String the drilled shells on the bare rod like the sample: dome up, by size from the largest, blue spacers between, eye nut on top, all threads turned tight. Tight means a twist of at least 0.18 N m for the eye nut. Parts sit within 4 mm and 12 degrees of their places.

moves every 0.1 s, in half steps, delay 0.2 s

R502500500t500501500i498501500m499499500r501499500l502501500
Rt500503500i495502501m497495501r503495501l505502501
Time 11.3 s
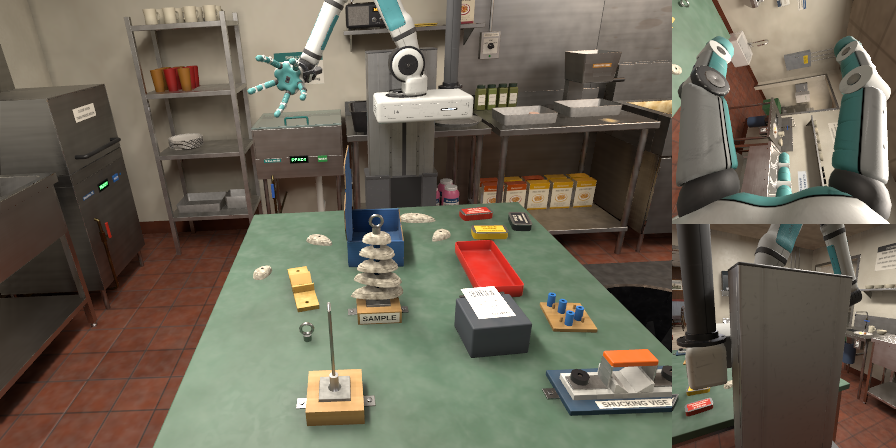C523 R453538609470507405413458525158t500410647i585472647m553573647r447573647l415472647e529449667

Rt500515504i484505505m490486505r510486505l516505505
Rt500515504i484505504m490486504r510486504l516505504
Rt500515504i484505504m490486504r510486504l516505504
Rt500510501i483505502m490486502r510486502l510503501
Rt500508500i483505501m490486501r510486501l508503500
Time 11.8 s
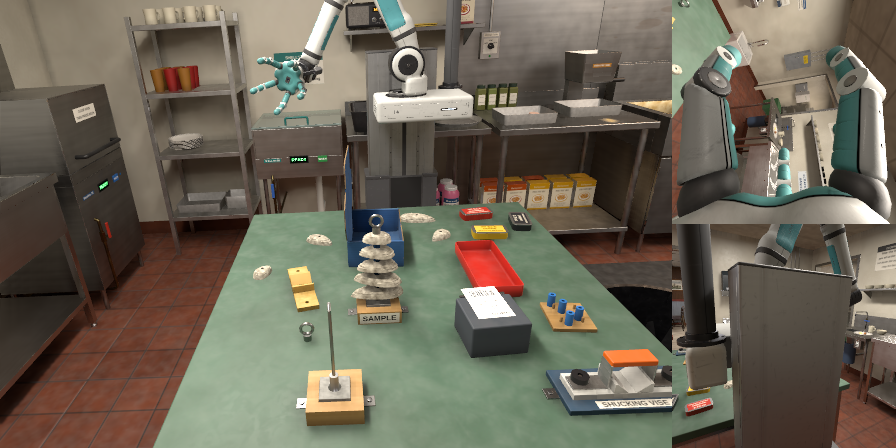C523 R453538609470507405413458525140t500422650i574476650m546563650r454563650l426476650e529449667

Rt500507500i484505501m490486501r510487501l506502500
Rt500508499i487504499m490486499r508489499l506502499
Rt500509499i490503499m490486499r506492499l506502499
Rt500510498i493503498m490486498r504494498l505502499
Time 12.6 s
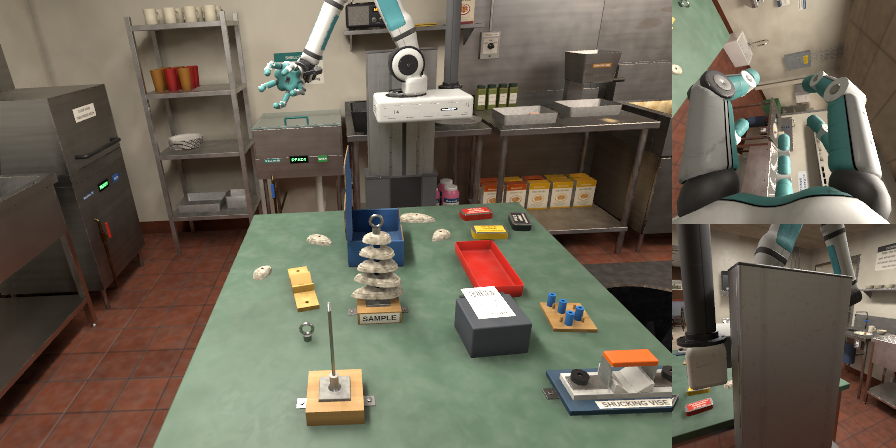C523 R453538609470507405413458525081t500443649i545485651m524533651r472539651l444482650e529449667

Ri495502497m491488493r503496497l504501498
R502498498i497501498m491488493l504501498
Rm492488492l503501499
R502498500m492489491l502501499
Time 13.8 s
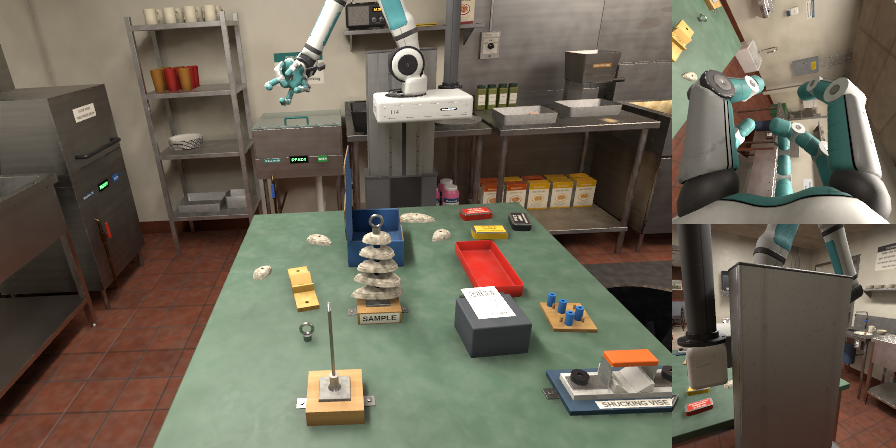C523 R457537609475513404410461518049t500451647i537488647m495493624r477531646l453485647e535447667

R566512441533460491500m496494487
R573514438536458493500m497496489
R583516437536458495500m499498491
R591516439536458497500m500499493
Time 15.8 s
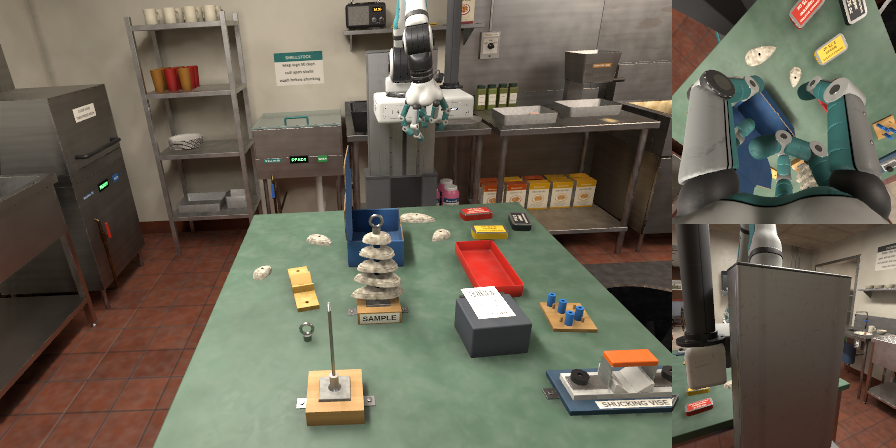C523 R562571575516597519496519402057t500451647i537488647m487483593r477531646l453485647e559447641

R537584557511458537500
R527586564509456535500
R517588567507454534500
R507586564506456532500
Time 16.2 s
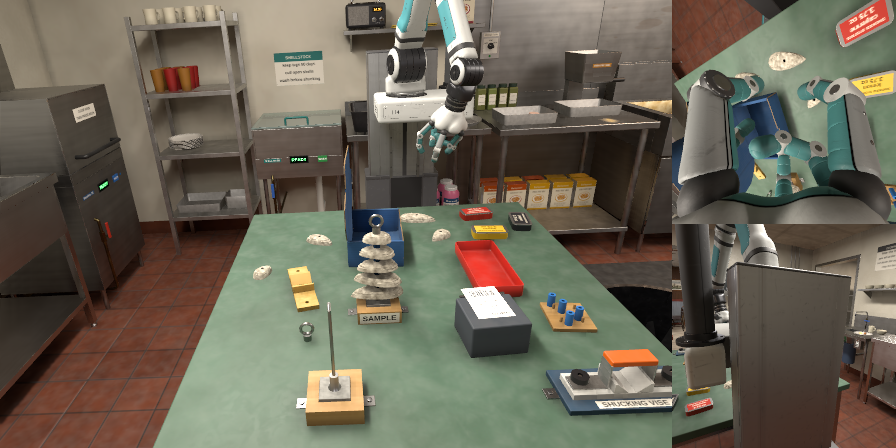C523 R573591586480593530518534408057t500451647i537488647m487483593r477531646l453485647e572454627

R500580556506460528500
R497562542506470520500
R496542526505482512500
R497520512502492504500
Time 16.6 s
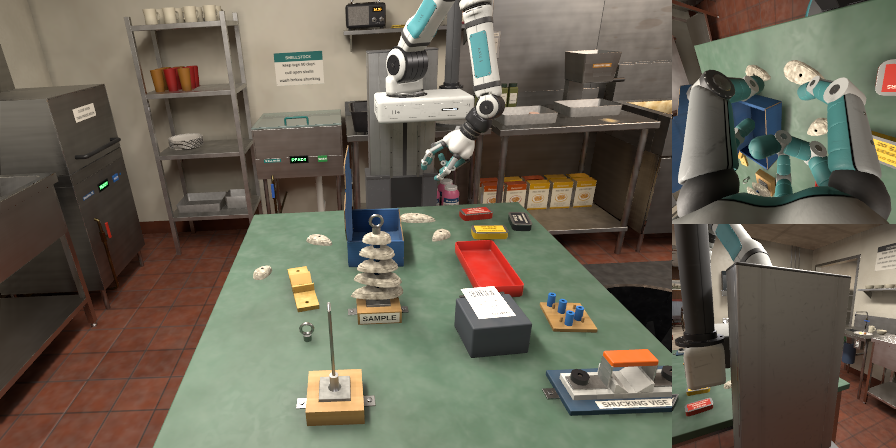C523 R576612600444580522539548421057t500451647i537488647m487483593r477531646l453485647e592466616

R496504506500498500500
hold
hold
hold
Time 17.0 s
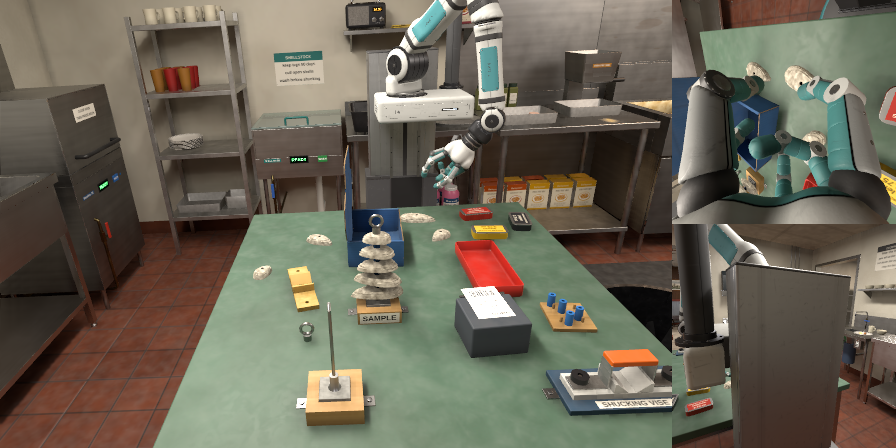C523 R576618604438576518543552426057t500451647i537488647m487483593r477531646l453485647e598472614

hold
hold
R496498502
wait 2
R496502502
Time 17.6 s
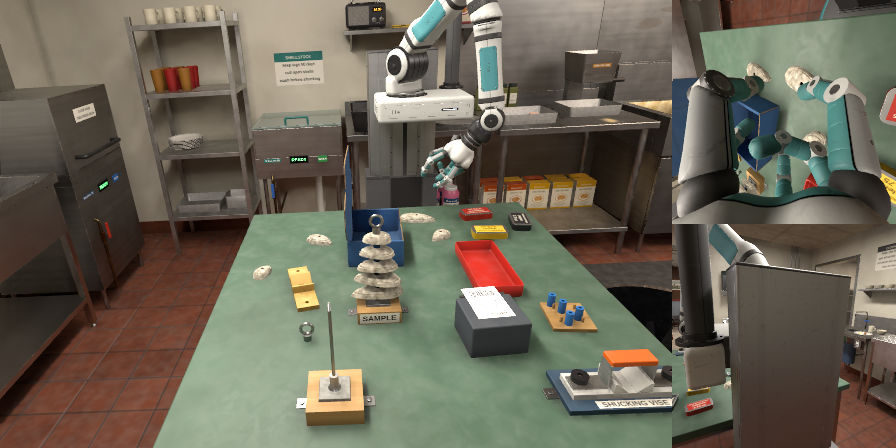C523 R575618604438577518543552426057t500451647i537488647m487483593r477531646l453485647e598471614

R490524505
R483552507
R475576510
R471586512
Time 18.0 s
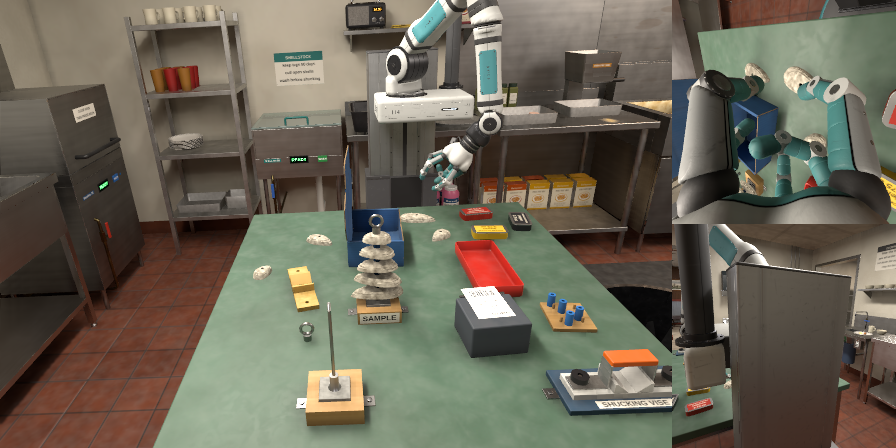C523 R574622604438577518543552426057t500451647i537488647m487483593r477531646l453485647e599473612

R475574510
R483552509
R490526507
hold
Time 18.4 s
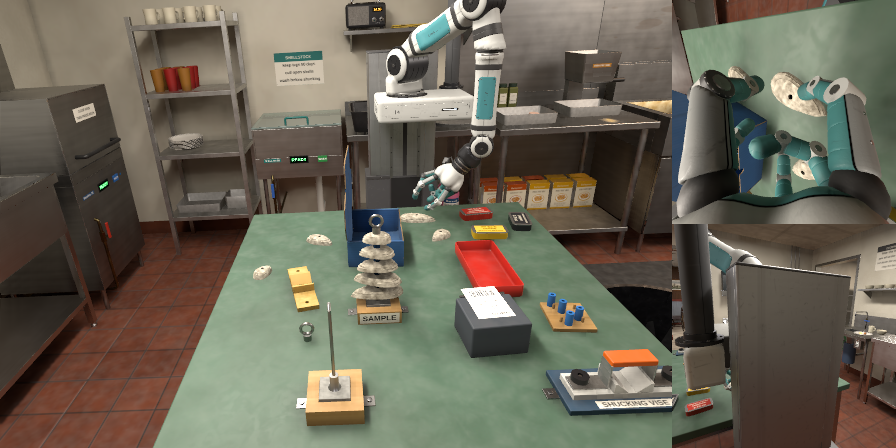C523 R569639606438576519542552426057t500451647i537488647m487483593r477531646l453485647e603488602

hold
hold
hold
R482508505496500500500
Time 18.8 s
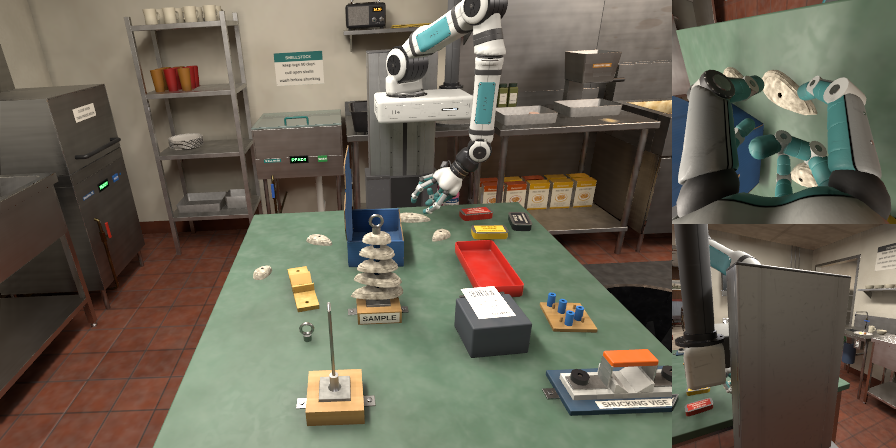C523 R568641607438577518543552426057t500451647i537488647m487483593r477531646l453485647e603491600

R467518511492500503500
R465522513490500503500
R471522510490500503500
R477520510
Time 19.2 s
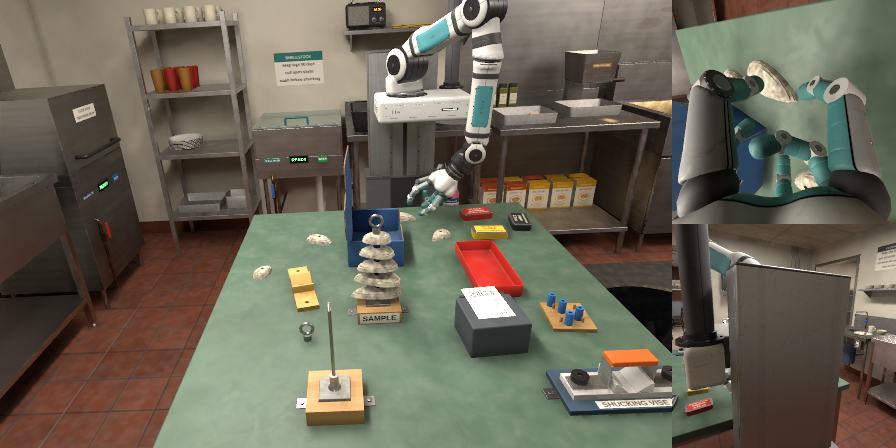C523 R565643608438576516542551425057t500451647i537488647m487483593r477531646l453485647e603493598

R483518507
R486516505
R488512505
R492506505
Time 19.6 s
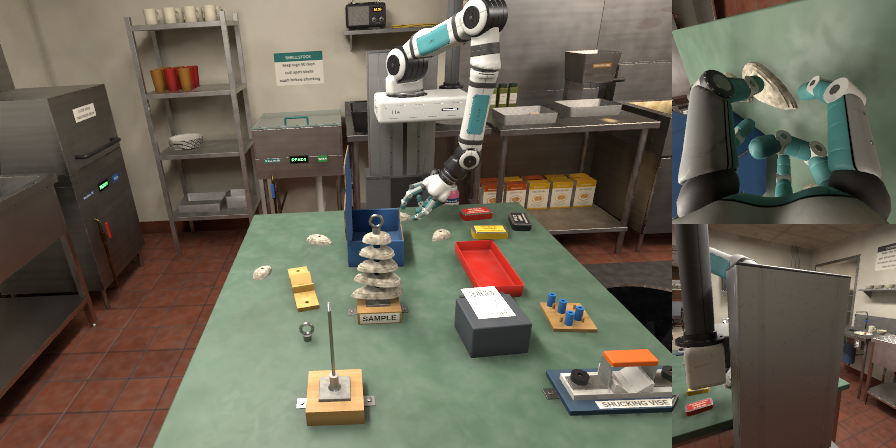C523 R559648609437576513541548423057t500451647i537488647m487483593r477531646l453485647e602499596

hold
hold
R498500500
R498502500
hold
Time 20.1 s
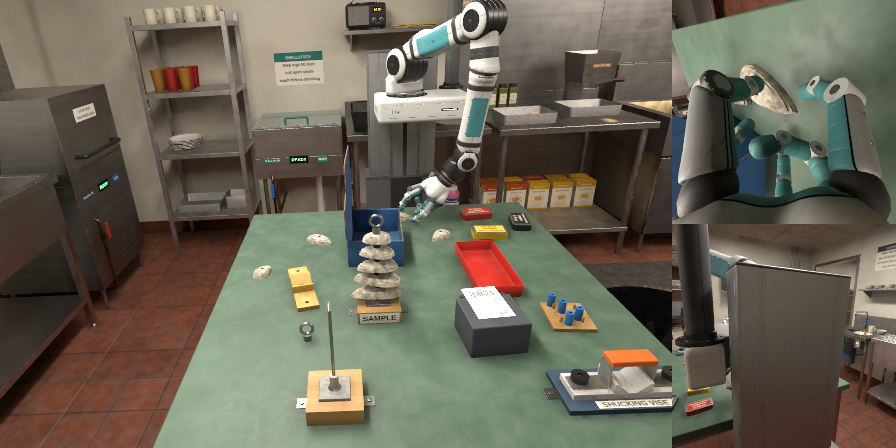C523 R559650610437576513541548423057t500451647i537488647m487483593r477531646l453485647e602501594

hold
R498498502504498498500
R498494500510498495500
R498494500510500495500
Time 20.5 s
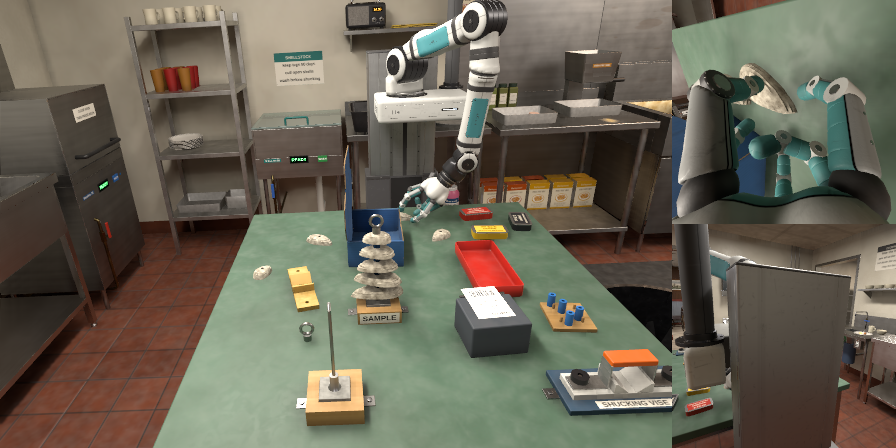C523 R559650610437576513542548423057t500451647i537488646m487483593r477531646l453485647e602501594

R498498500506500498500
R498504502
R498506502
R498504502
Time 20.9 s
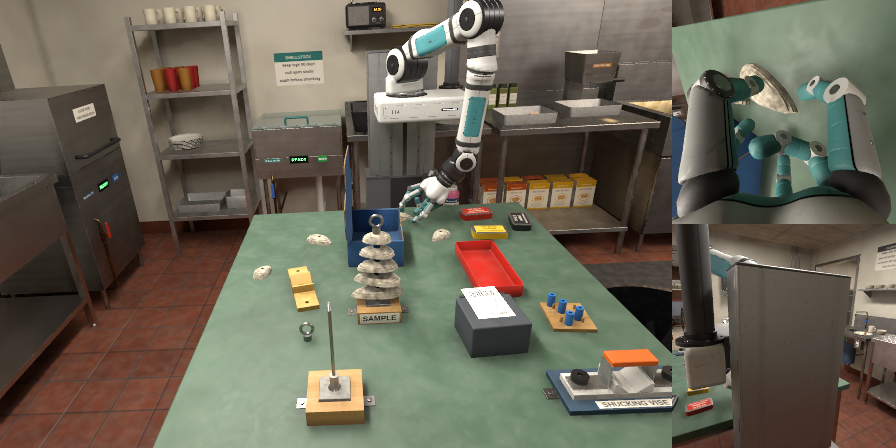C523 R559650609439577517543551426057t500451647i537488646m487483593r477531646l453485647e600500593

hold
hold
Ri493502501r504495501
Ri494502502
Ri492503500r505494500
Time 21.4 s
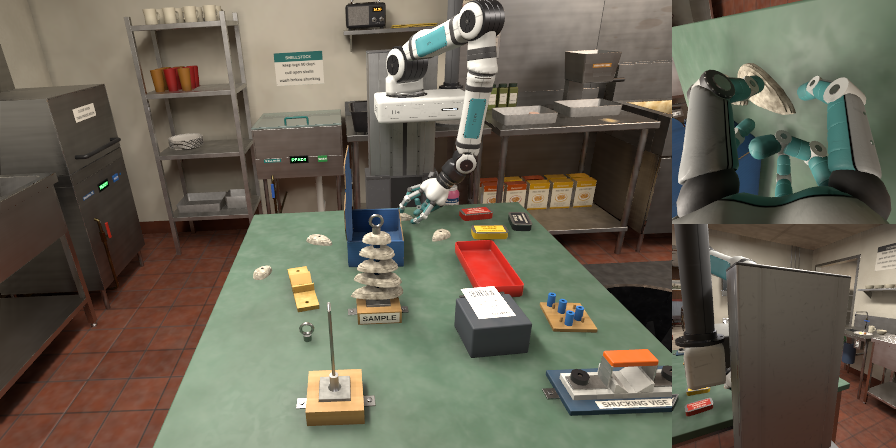C523 R559651609439577518543552426057t500451647i537488646m487483593r477531646l453485647e600501593

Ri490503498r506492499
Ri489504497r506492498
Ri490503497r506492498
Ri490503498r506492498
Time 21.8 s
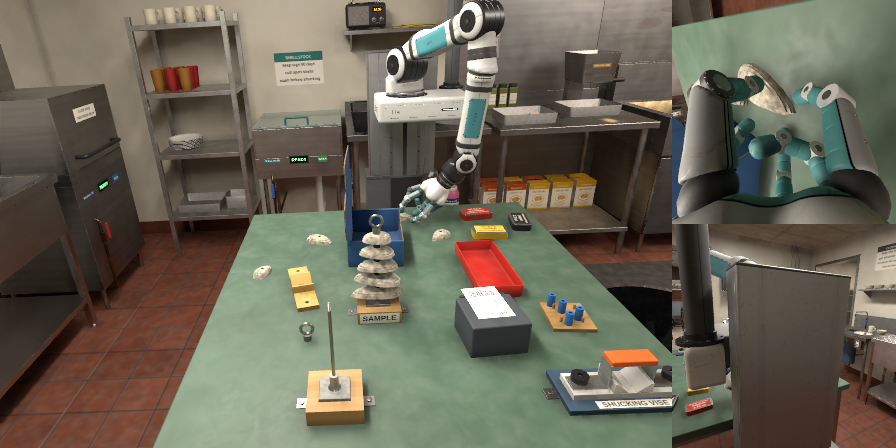C523 R559651609439577518543552426052t500451647i529491647m487483593r482525647l453485647e600501593

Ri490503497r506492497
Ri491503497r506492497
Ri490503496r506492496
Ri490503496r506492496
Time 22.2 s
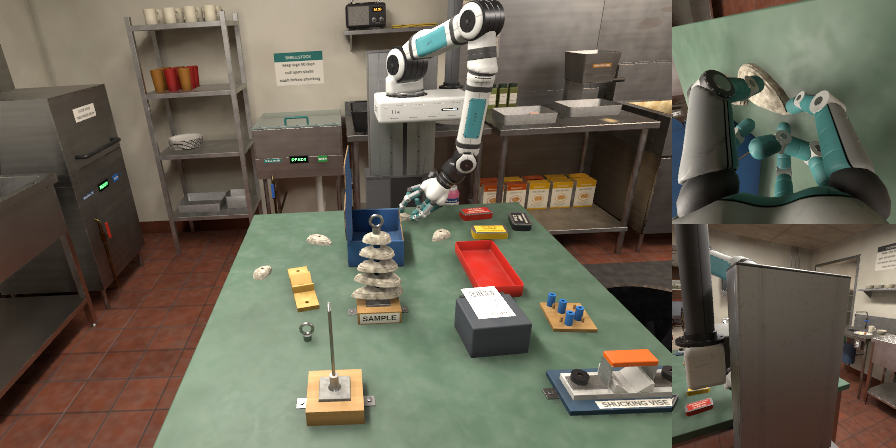C523 R559651609439577518543552426044t500451647i517494644m487483593r489516645l453485647e600501593

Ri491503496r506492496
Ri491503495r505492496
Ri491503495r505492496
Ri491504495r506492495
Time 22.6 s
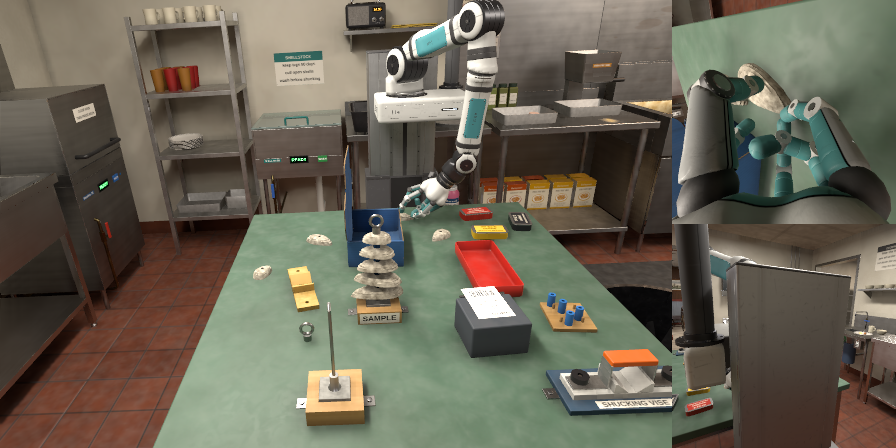C523 R559651609439577517543552426037t500451647i506498640m487483593r495507640l453485647e600501593

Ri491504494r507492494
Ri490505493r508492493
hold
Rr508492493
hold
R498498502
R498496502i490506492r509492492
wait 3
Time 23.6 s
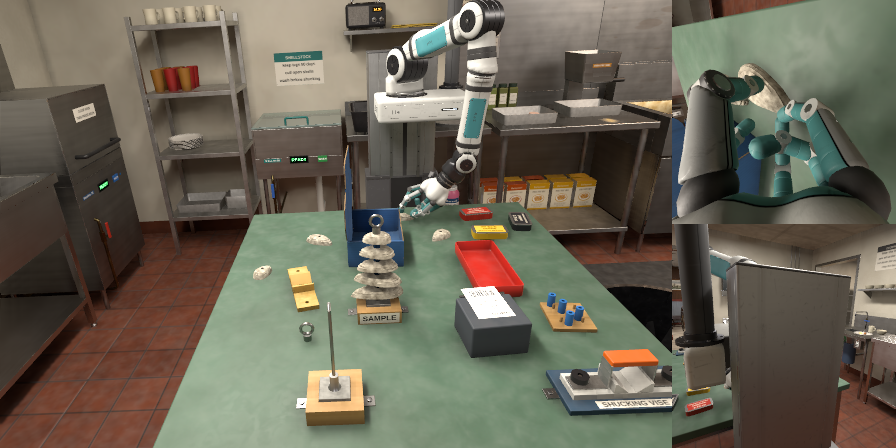C523 R559650609439577517543552426035t500451647i503496640m487483593r495503641l453485647e600501593

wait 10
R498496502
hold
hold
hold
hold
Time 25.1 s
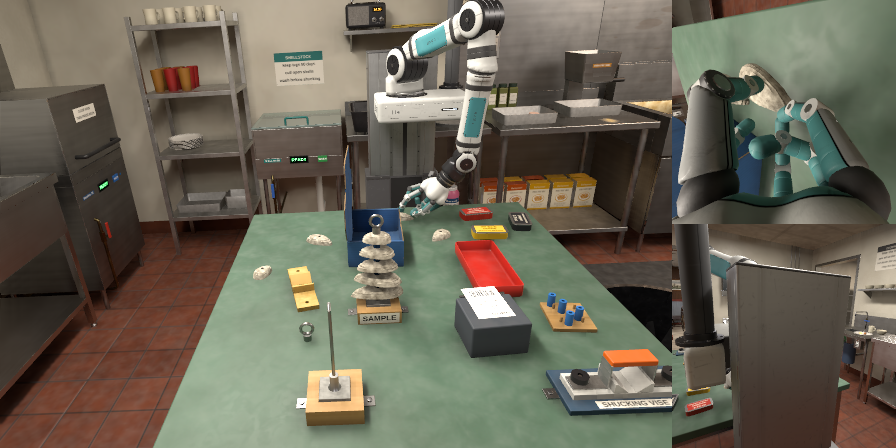C523 R559650609439577518543552426035t500451647i503496640m487483593r495503641l453485647e600500593

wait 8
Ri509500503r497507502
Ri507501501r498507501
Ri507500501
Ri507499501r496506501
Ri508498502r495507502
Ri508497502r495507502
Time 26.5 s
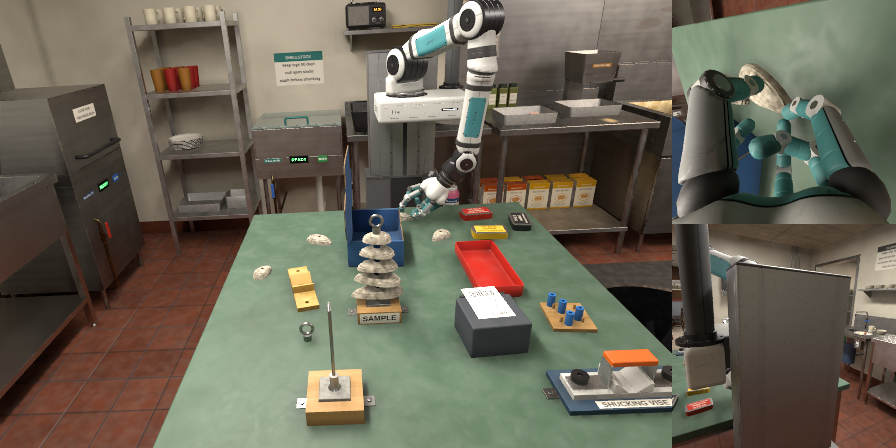C523 R559650609439577517543552426038t500451647i509497641m487483593r493509642l453485647e600500593

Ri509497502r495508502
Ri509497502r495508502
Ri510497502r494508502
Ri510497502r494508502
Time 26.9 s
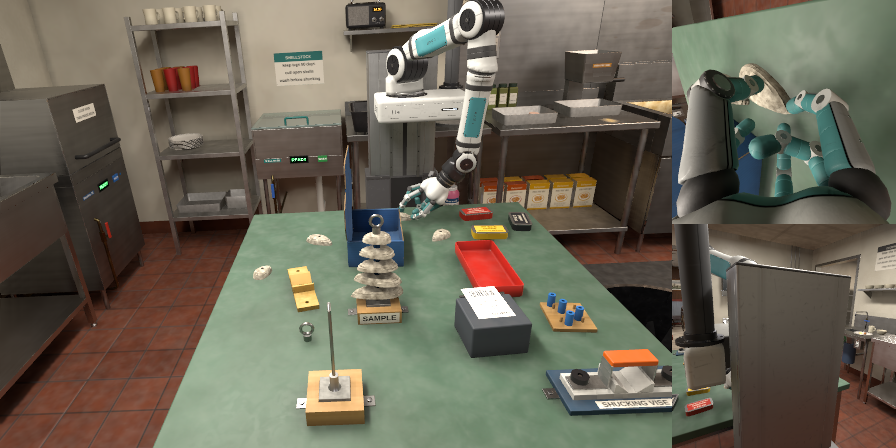C523 R559650609439577518543552426045t500451647i519494643m487483593r488517644l453485647e600500593

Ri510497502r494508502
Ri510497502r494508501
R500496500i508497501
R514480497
